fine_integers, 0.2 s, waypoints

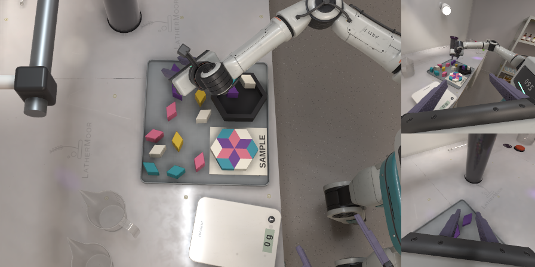R 649 -426 968, 38 -52 -77, -81 -59 0, 46. L 345 96 1184, 23 -91 -36, -88 -35 33, 128. Camera 635 259 2414, -3 -32 -95, -100 8 0
64876,-42610,96791,24047,-12200,8744,4636,34527,9612,118444,18289,-9530,9473,12800

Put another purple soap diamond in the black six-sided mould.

64783,-42644,96391,24044,-12211,8742,4636,34518,9603,118451,18285,-9528,9471,12800
